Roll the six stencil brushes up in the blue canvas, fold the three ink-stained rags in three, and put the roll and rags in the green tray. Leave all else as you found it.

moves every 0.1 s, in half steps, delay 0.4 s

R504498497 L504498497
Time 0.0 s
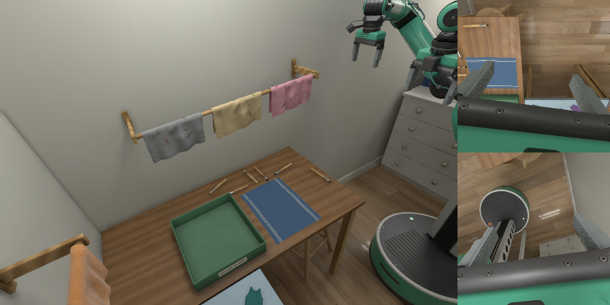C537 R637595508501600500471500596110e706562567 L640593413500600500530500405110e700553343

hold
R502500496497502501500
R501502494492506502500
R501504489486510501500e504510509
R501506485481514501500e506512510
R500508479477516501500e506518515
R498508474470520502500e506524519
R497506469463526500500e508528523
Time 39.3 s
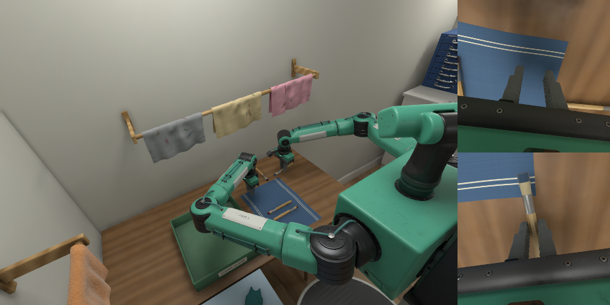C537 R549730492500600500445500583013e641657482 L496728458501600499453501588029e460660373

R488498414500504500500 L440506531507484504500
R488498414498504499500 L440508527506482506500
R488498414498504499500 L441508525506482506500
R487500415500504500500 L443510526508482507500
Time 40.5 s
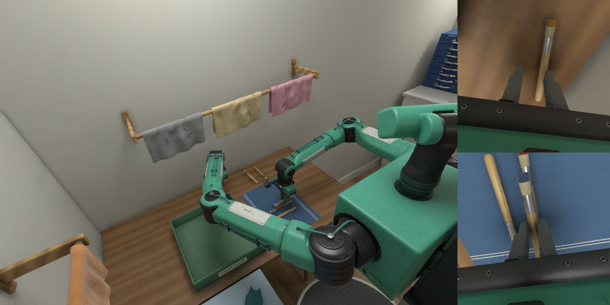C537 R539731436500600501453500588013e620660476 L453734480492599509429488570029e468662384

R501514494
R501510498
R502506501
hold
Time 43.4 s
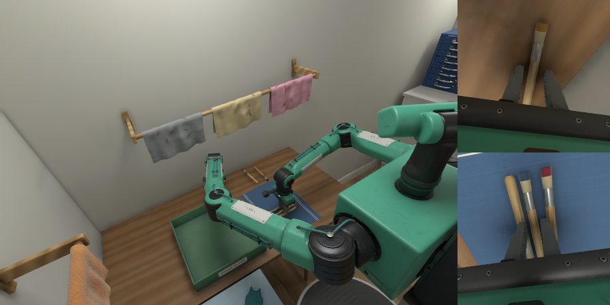C537 R537737430500600500453500588020e617664474 L450739482490599510426486566029e470665386

hold
L503498499500500500493
hold
L503498499500500500493
hold
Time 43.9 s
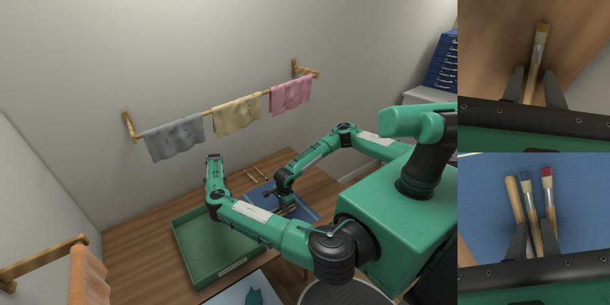C537 R537737430500600500453500588020e617664474 L450740482490599510426486565029e471666387

L503496499502500501494
hold
L502498496
hold
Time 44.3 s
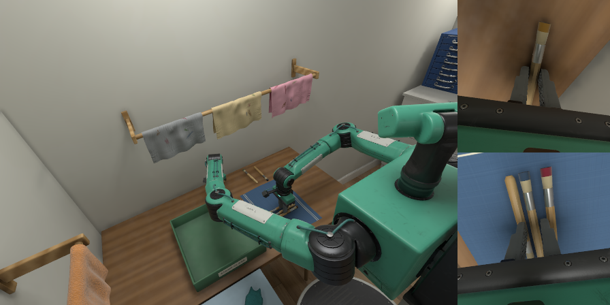C537 R537737430500600500453500588020e617664474 L451740482490599509426486566015e471666387

L503496499500500500495
L503496499
hold
hold
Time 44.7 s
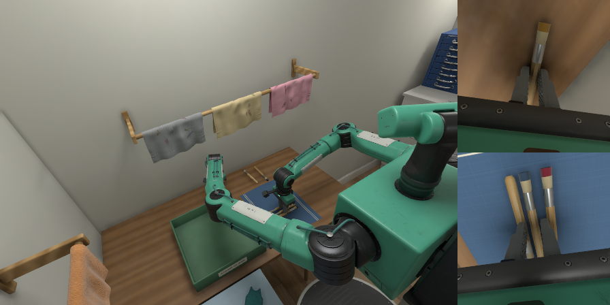C537 R537737430500600500453500588020e617664474 L451740482490599510426486565014e470666386

R503490499 L504490497
R502482501 L506480497
R505474507500502500500 L512468495
R508470518500506500504 L517460493
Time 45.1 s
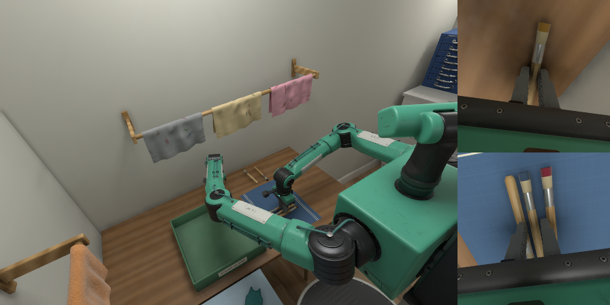C537 R537737430500600500453500588020e617664474 L451740482490599510426486565014e471666386

R513474539500514500500 L530460491
R519480558500520500506 L546468491e493484496
R523488572500524500500 L564478492e496486495
R525492580500528500503 L578486490e499494502
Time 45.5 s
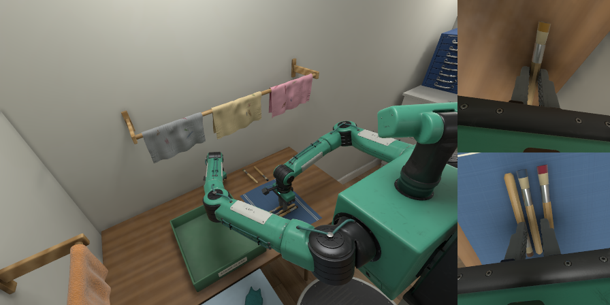C537 R537732432500600500455500589021e618661476 L453734482490599510426485565014e468663385

R526492582500528500500 L586492488e501496503
R524492581502528501503 L587494486
R521492578502528501500 L586494481498502499500
R518494576500528500500e528494506 L582496474498504499500
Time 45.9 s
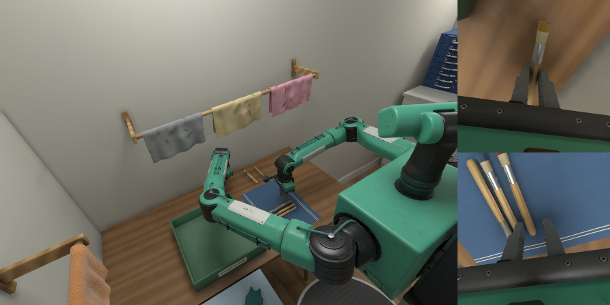C537 R541729445500600500470500595030e625660478 L463730480489599510426485565014e466660383

R508496566500528500500e514494503 L575498463497508496500
R493496555500530500500 L569500449496510495500
R481498544500532500500 L565502440495512497500
R473500538500534500500 L563500439495514497500
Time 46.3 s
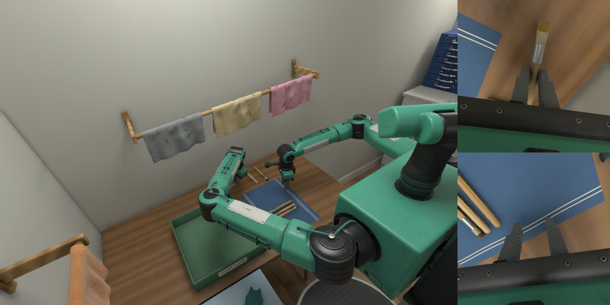C537 R546728466500600500494500600033e637658481 L484729476490599510427486567014e466659382

R471500537502534501500 L563500439495516497500
R469498536502532501500 L564500437493516496500e492502486
R471498537500532500500 L562500436494514494500e492496489
R471500537500534500500 L562500436496514495500e494502490
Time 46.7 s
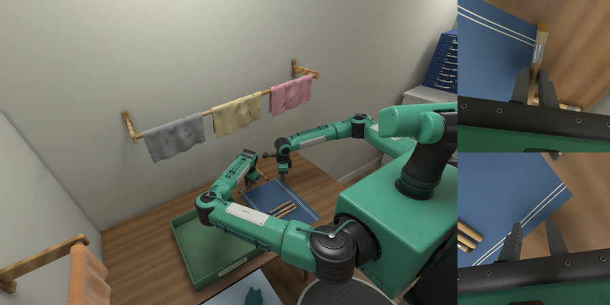C537 R543728477501600499518500598033e634659481 L499729464493599508433489573014e463660377

R471500537502534501500 L564500437495516497500e498510495
R470500534502532501500 L564500437493516496500e499506497
R469500536500534500500 L562502440493514496500
R471500537500534500500 L557504445495512497500
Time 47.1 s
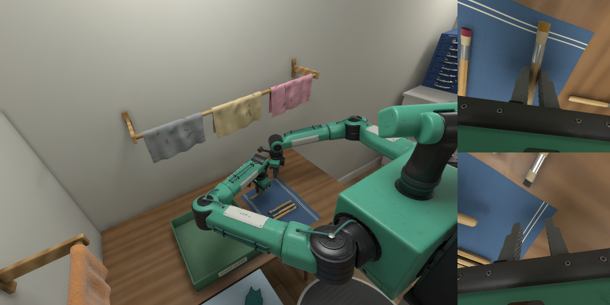C537 R537728484501600500540500592033e629659480 L511729452496600505440494580014e461659375

R472500535501532503500 L549508456496510498500
R471500532501532503500 L541512470499506497500
R470506529502530501500 L532516483
R469510524502528501500 L521518491
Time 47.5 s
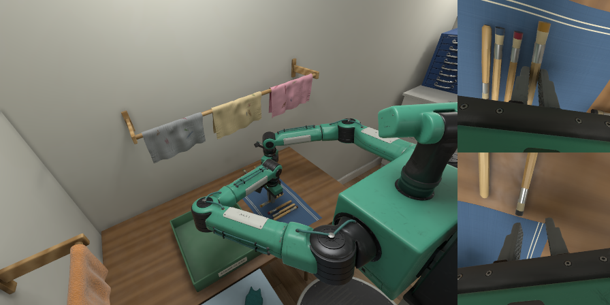C537 R529729492501600499562500578033e621660477 L525730439499600501450498587014e460661374

R470514518500526500500 L512516495
R474516513500524500500 L506514497
R483512507502516501500 L503510499
R491506504502510501500 L501504498
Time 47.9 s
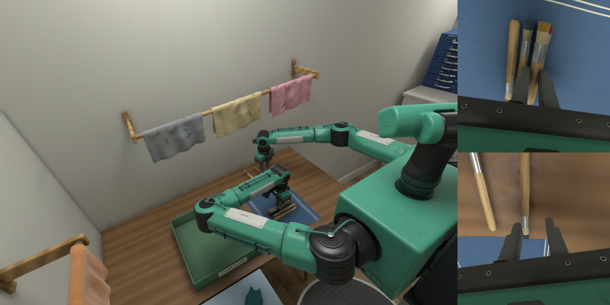C537 R522731500501600500581500559033e609662471 L533734433500600500453500588014e462664375

R497502501 L503500499
L503500499
R503498499
hold
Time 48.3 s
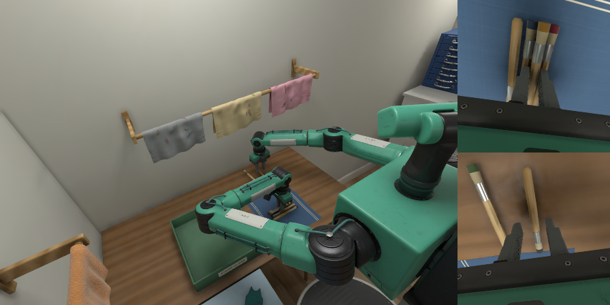C537 R517733502501600500588500548033e603663467 L533736433500600500453500588014e462666375

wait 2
R503500499
R503502499 L501498498499500502505
R504508497500502500500
R505512498 L503498499500500500510
R505514498e496504495 L503498499500500500503
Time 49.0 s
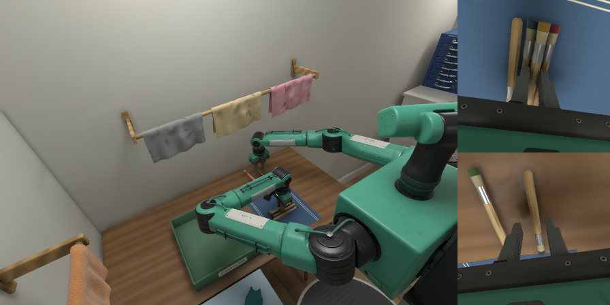C537 R517734503501600500588500547033e601664466 L534737433500600500453500588014e463666375

R505514498e496504495 L501498498500500500497e504496502
R505512498
R505512498501502503500
R506510497
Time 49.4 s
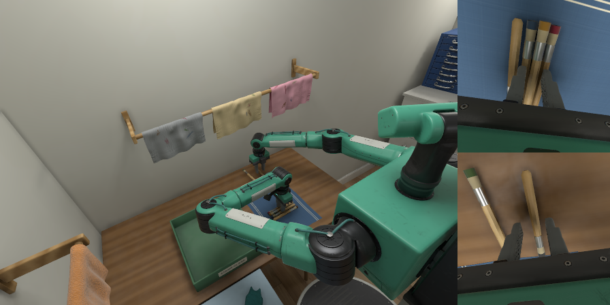C537 R517737503501600500589500546033e601665466 L534737433500600500453500588024e463666376

R505504498 L502498501
hold
hold
hold
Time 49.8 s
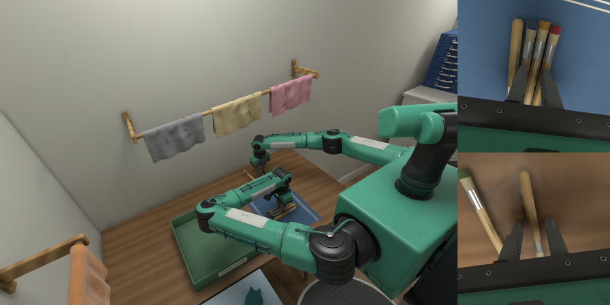C537 R517739503500600500589500546033e602666466 L533737432500600500453500588021e463665376

hold
hold
R504498497
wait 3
R502498496500500500493
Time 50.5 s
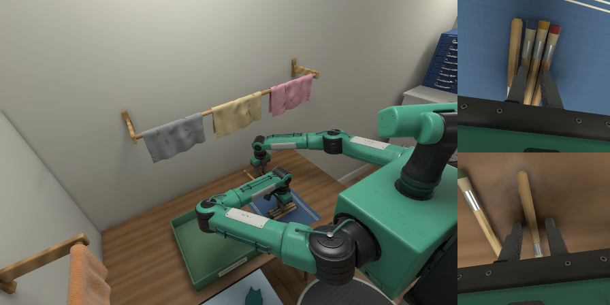C537 R518740503500600500589500546033e603666467 L533736433500600500453500588021e463665376

hold
hold
hold
hold
R503496499500500500493
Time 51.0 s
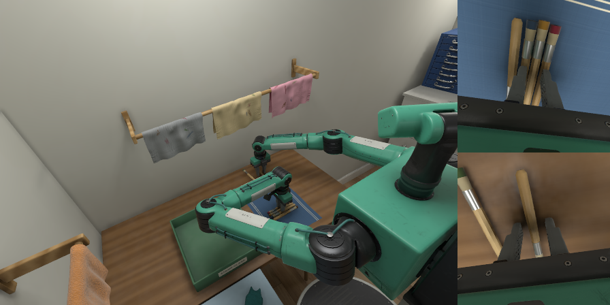C537 R518740502500600500589500546033e602666466 L533736433500600500453500588021e463665376

hold
R503498499500500500493
hold
R504498497500500500495
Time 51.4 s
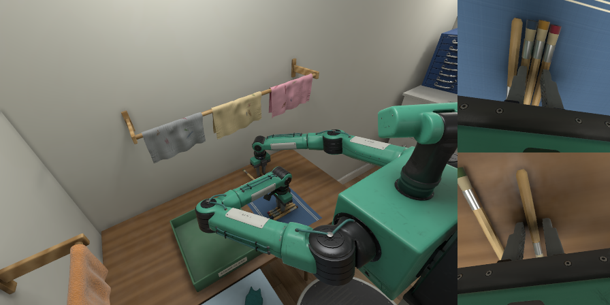C537 R518740502500600500589500546019e602666466 L533736433500600500453500588021e463665376

hold
R503498499500500500495
hold
hold
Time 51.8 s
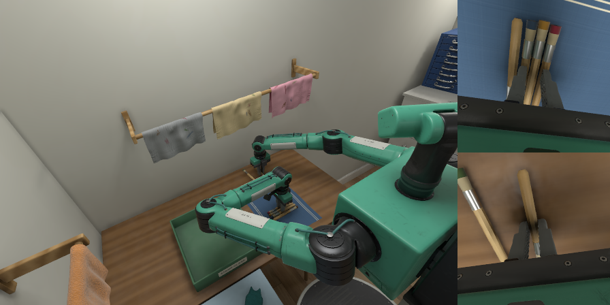C537 R518740502500600500589500546013e602666466 L533736433500600500453500588021e463665376

R504490497 L503490499
R505482496 L501482498
R506468497 L492472502500496500500
R507460495500498500500 L478468506500490500504
R514460487500492500500 L456472515500482500500
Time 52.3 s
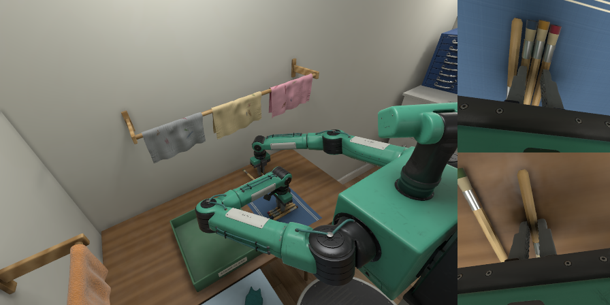C537 R518740503500600500589500546013e602666467 L533736433500600500453500588021e463665376

R521466482500486500500 L437480523500476500506
R530478473500478500500e538486523 L427484526500470500500
R537488466500472500500 L421486528500468500503
R541494463500468500500 L420488529500466500500
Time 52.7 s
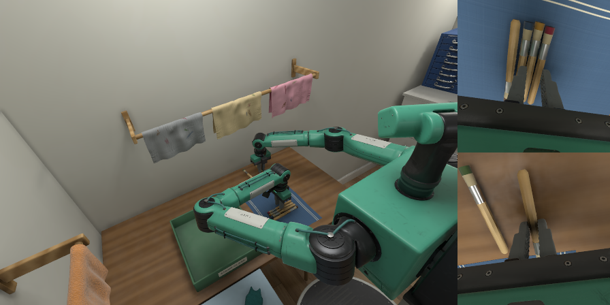C537 R518734502500600500589500546013e604663468 L531731434500600500450500586023e461663374

R542496461498466499500 L424492531500466500500
R542496461498466499500 L438492534502466501500e498492499
R542496461500468500500 L454494539502466501500
R541494463500468500500 L472496544500466500500
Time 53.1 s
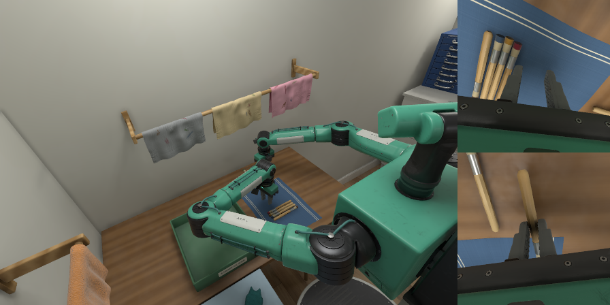C537 R524730497500600501580500560013e614660474 L515728439500600500432500574032e457660368

R541494463500466500500e537494511 L484498546500466500500
R542496461500466500500e535494510 L489500549500466500500
R540496460498466499500e532496508 L489500549502466501500
R539496462499468497500 L490500547502466501500
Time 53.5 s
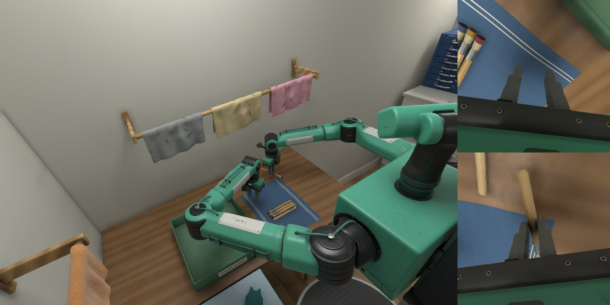C537 R534729487499600501560500580013e628660479 L499726448500600500414500550032e457659368

R537496461501468498500 L489500546500466500500
R528496456500466500500 L490500547500464500500
R516498450500466500500 L489500549500464500500
R502500442500466500500 L488500548500466500500
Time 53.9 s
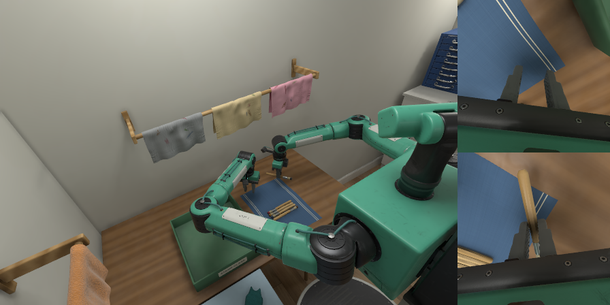C537 R543728479500600500537500593013e636658481 L496727460500600500403500526032e461660375

R492500439500468500500 L489500546502466501500
R486500438500468500500e469498494 L490500547502468501500e534500541
R483502436498466499500 L494500545502470501500e534496541
R484500437500466500500 L502502542502472501500
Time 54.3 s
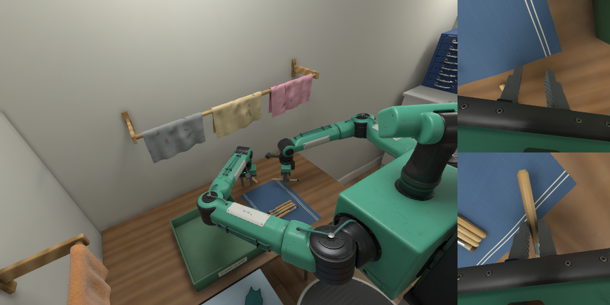C537 R548728470500600500515500599013e639658482 L494727469501600500400501502032e466661381

R485500435500466500500 L511508538500478500500
R484500437500468500500 L519510536500482500500
R484502437500468500500 L524510536502484501500
R484504441500472500500 L525510534502484501500
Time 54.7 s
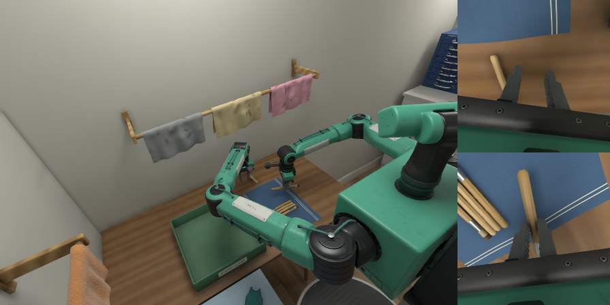C537 R545728457500600500489500599013e634658481 L492728480501600500403500477032e472661389

R485508448500478500500 L525510534500484500500
R485512460500486500500 L524510531500486500500
R487516470500494500500 L523510529502488501500
R489516478e480506491 L516508520502490501500
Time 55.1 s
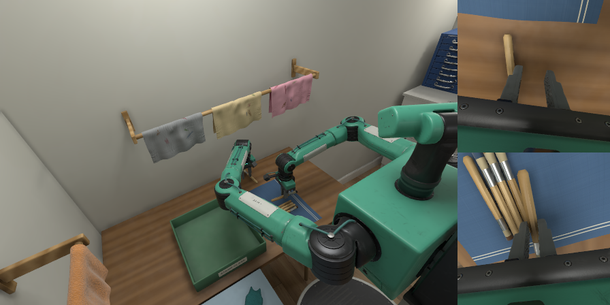C537 R540729441500600500461500592013e624660478 L496731490500600500408500461032e482663399

R492516485 L511504513500494500500
R496514491 L504500505500496500500
R500514496
R501510498
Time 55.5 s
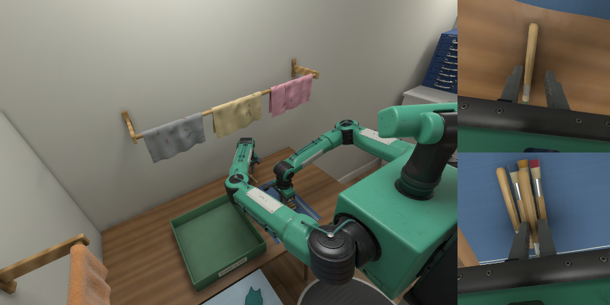C537 R537732433500600500453500588013e618661475 L501733497500600500413500451032e491665405

R501506498
hold
hold
hold
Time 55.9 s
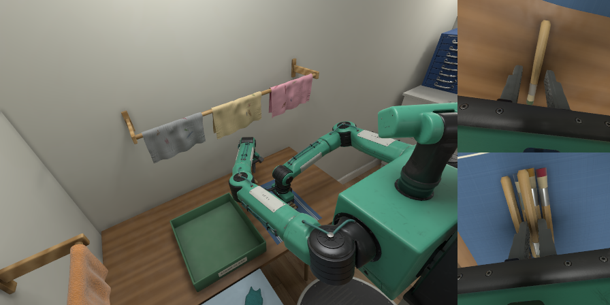C537 R536736432500600500454500589013e617663475 L501734498500600500414500449032e492665406

hold
hold
hold
hold
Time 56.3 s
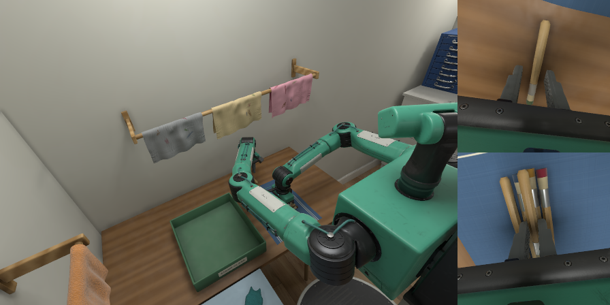C537 R536736432500600500454500589013e617663475 L501734498500600500414500449032e492665406

L499500497
R500498500500500500506 L499504497
L498508499
R501498498500500500510 L497512501
R501498498500500500503 L496514500
R501498498500500500497 L496514498
L496512500
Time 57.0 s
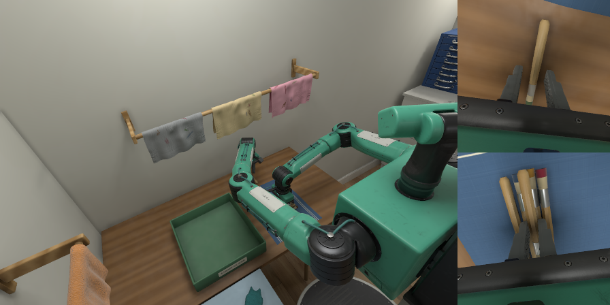C537 R536736432500600500454500589013e617663475 L501735498500600500414500449032e492665406

L497510501501498503500
L498508499
L499506497500500500500
hold
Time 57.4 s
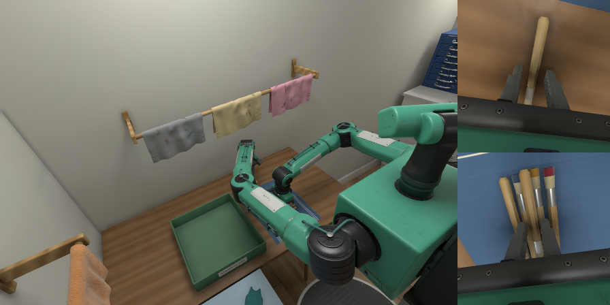C537 R536736432500600500454500589020e617663475 L500738498500600500414500449032e494667406

hold
hold
L502498496500500500493
hold
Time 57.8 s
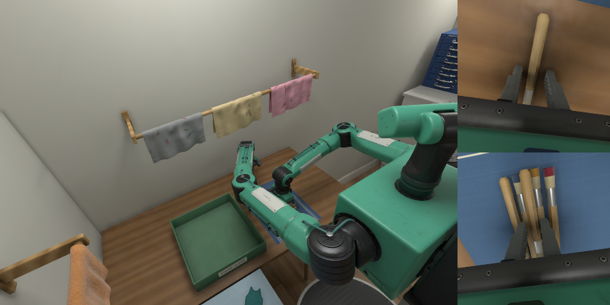C537 R536736432500600500454500589020e617663475 L499741499500600500414500448032e495668407

L501498498500500500493
L501496498500500500493
hold
L502498496500500500493
hold
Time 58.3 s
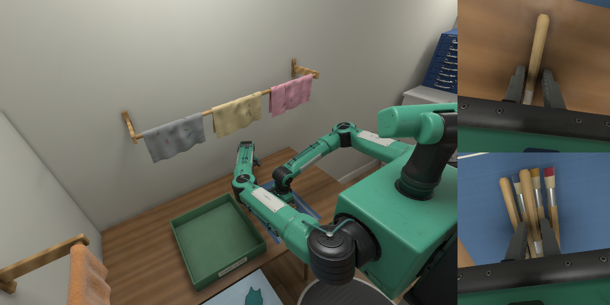C537 R536736432500600500454500589020e617663475 L499741499500600500414500448024e495668407

L501498498500500500495
hold
L502498496502500501495
hold
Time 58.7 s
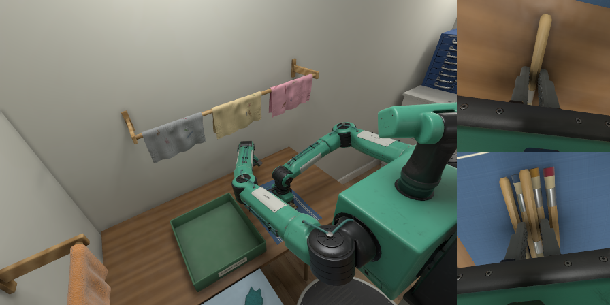C537 R536736432500600500454500589020e617663475 L499740499500600500414500449014e495668407

hold
L501498498
hold
hold
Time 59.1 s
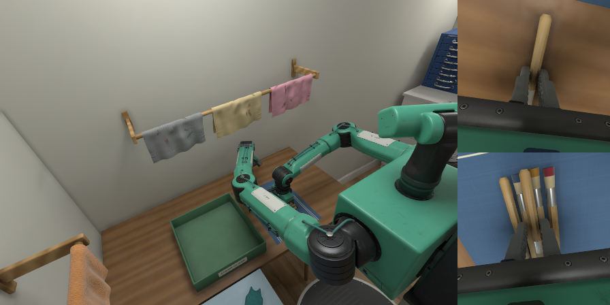C537 R536736432500600500454500589020e617663475 L499740499500600500414500449013e495668407

R501492498 L502490496
R504484497 L502482496
R508474498 L501468494
R515468497500500500506 L502458492e491476500
